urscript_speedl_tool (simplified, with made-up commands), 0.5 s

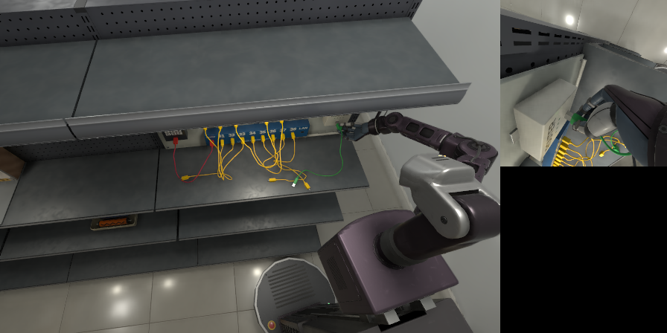R 375 819 664, -95 8 30, 11 99 6, 7, tips 14 29 105, 18 49 107, 3 48 106, -11 42 102, -23 41 92. Base. Camera 2001, -1 87 50, 100 1 0

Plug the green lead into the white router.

speedl(in_tool([0.007, 0.000, 0.003, 0.00, 0.00, 0.00]), a=5)
rq_move(255)
set_thumb([0.001, 0.003, -0.001])
set_index([0.000, 0.000, 0.000])
set_middle([0.000, 0.000, 0.000])
set_ring([0.000, 0.000, 0.000])
set_little([0.000, 0.000, 0.000])
set_base([0.000, 0.000, 0.000])
